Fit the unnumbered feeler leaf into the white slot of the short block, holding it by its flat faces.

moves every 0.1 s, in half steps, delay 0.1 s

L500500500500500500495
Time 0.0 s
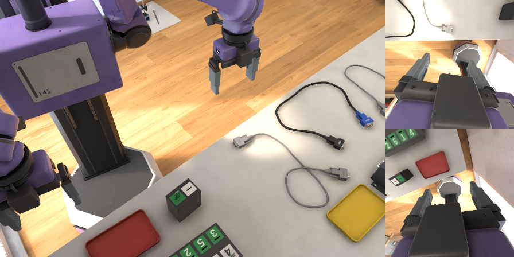C550 R431627311500600500410500456094e370579368 L521634398500600500410500456094e446566432

L497500495500504500500
L491502484497512500495
L478504464494524500500
L465506443493534502494
L456508423490542502500
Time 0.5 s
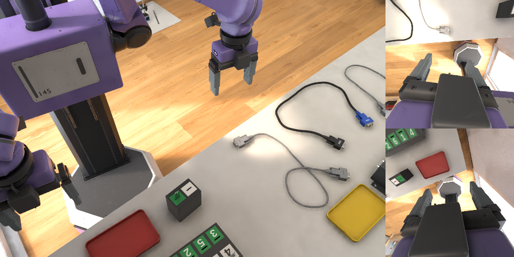C550 R431627311500600500410500456094e370579368 L520634396500600499408499460084e445566432

L449512412490546502495
L446514407490548502500
L445514408490548502495e513500498
L445514408489548503500e520500499
L445516408489548503494
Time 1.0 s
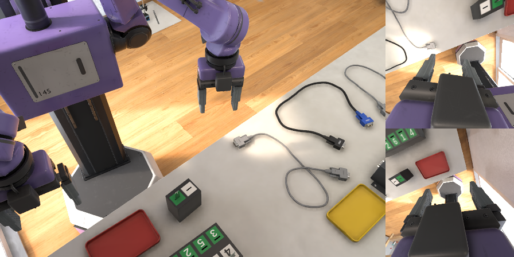C550 R431627310500600500410500456094e370579368 L511636379498600494401497489068e445566431

L447516410489548503500
L447518410487548502495
L447522410487548502500
L447524410487548502495e536510481
L447526410489548503500
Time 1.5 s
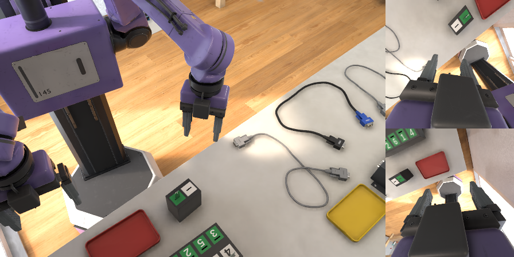C550 R431627310500600500410500456094e370579368 L499640360492599488403496525052e449567429

L447528412489548503495
L448534414490548502500
L448542417489548501494
L454548425487548502500
L461554439487548502495
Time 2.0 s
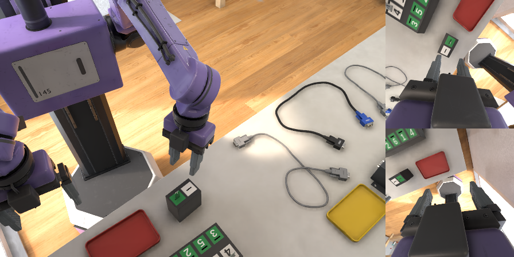C550 R431627310500600500410500456094e370579368 L489647343486598485417497556041e456571422

L475550456489542503500
L484542475490536502500
L492528488493524502500
L497516497497514500500
hold
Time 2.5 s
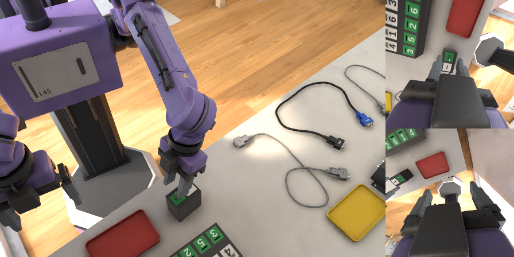C550 R431627310500600500410500456094e370579368 L485655335481597483433500574036e461576417

hold
L500500500
hold
L500502500500500500494
L499516501
L497532500500500500492e495508490
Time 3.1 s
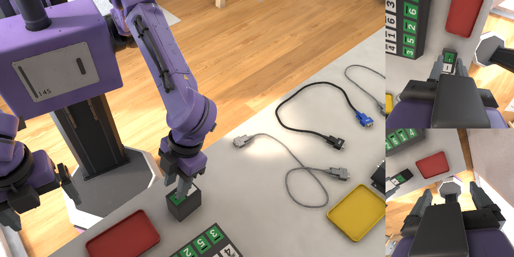C550 R431627310500600500410500456094e370579368 L485656335480597483435500576030e462576417

L497546500e496510486
L499552499500500500493e498512485
L500544500e501510487
L500532500
L501518501
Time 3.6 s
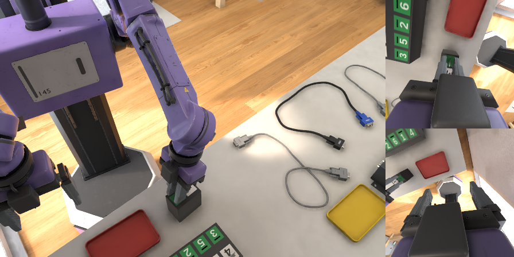C550 R431627310500600500410500456094e370579368 L484664335480597484435500576017e461578414

hold
hold
L499500501500500500483
hold
hold
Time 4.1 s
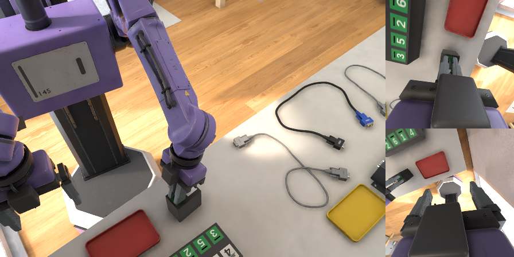C550 R431627310500600500410500456094e370579368 L485666335480597483435500576000e462579414

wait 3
L500488500
L500474500
L500452500
L500434500
L500422500
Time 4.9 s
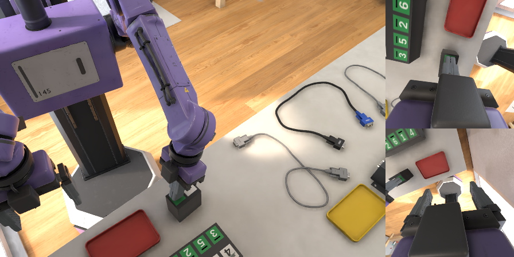C550 R431627310500600500410500456094e370579368 L484663335480597483435500576000e461578415

L500418500
L501424501
L504438504
L515456513e500490516
L524474521
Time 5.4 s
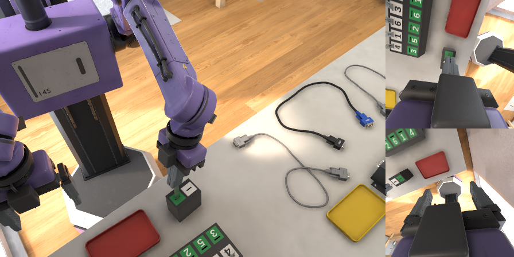C550 R431627310500600500410500456094e370579368 L485648336480597483435500576000e461574419

L533488526
L534500528
L528508525
L519512517
hold
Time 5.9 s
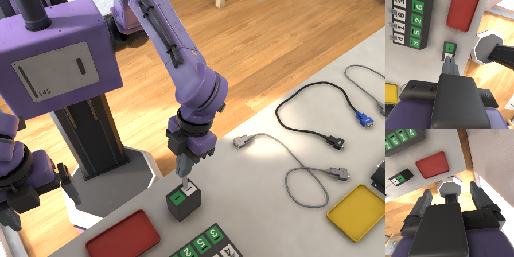C550 R431627311500600500410500456094e370579368 L490645340480597483435500576000e463573422

hold
L501502501
hold
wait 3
L499504501
L499508501500498500500
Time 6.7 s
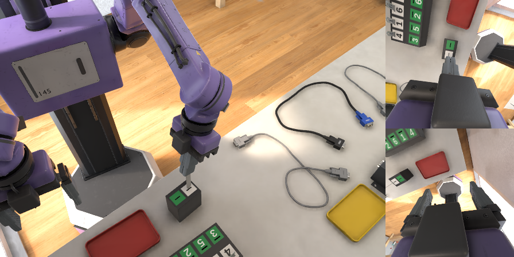C550 R431627310500600500410500456094e370579368 L491646341480597483435500576000e463573422

L499512501
L500514500
L500514500
L500514500
L500512500
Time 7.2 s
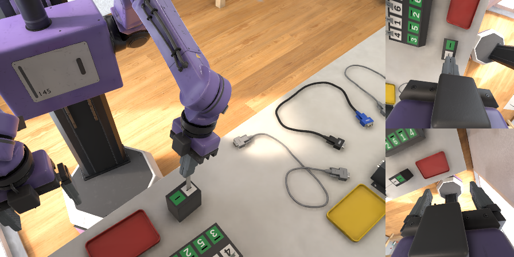C550 R431627310500600500410500456094e370579368 L491648341480597483434500575000e463573422

hold
hold
hold
hold
L500512500
L500526500
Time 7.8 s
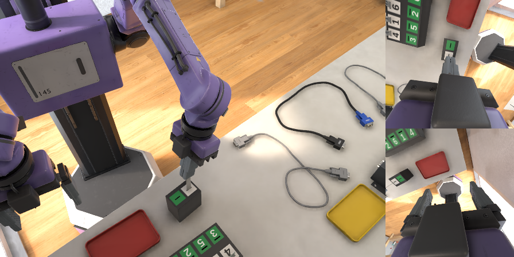C550 R431627310500600500410500456094e370579368 L491650341480597483434500575000e464573421

L500546500
L500558500
L500562500
L500560500e500514482
L500550500
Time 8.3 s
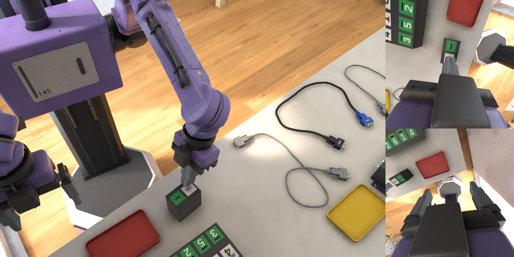C550 R431627310500600500410500456094e370579368 L491659341480597484434499575000e465575419

L500538500499500499500
L500526500
L501516501
hold
hold
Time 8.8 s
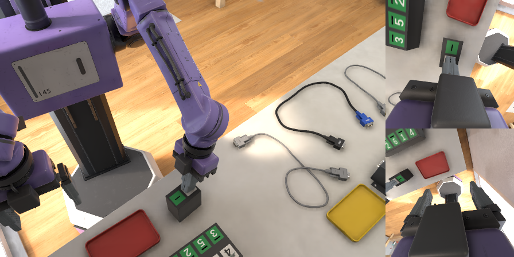C550 R431627310500600500410500456094e370579368 L491666341481597483434500576000e465577417

L500504500
hold
hold
L500500500
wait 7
L500500500500500500518
hold
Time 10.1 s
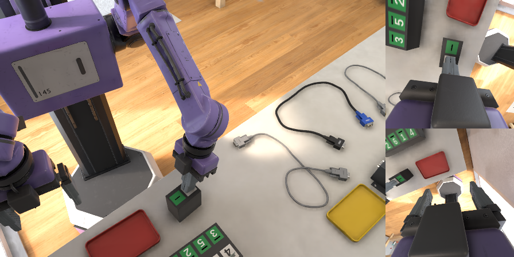C550 R431627310500600500410500456094e370579368 L491666341481597483434500576000e465577417

hold
hold
L500496500500500500517
L500486500
L500470500500500500525
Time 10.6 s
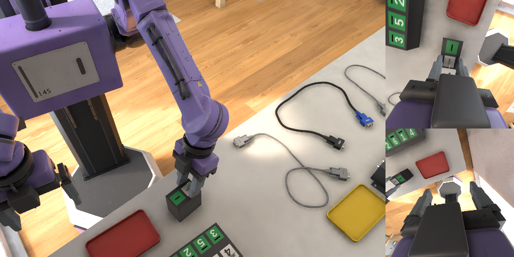C550 R431627310500600500410500456094e370579368 L491666341480597483434500576035e465577417

L500444500
L500420500500500500525
L500404500
L500402500500500500508
L499418501
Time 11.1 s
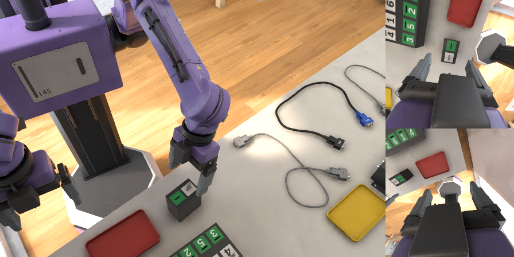C550 R431627310500600500410500456094e370579368 L491655341481597483434500576085e464574420

L499440501e492490512
L499466501
hold
hold
hold
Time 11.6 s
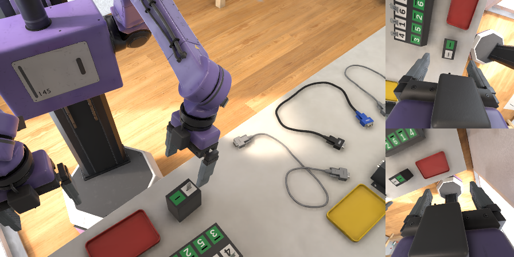C550 R431627310500600500410500456094e370579368 L491643342481597483434500576094e463572423

hold
hold
hold
hold
hold
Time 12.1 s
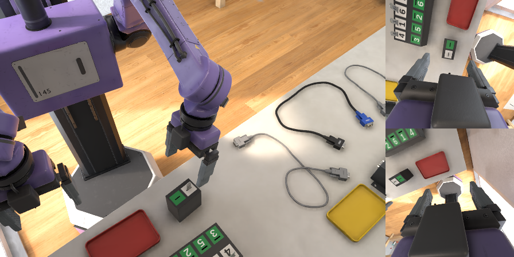C550 R431627310500600500410500456094e370579368 L491643341481597483434500576094e463572423

hold
hold
hold
hold
hold
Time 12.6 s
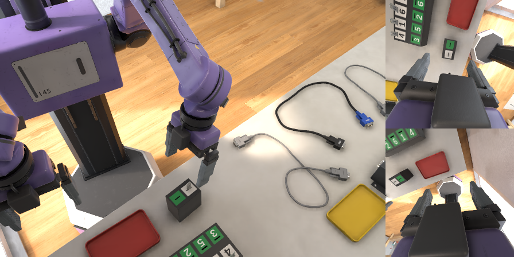C550 R431627310500600500410500456094e370579368 L491643341481597483434500576094e463572423

done
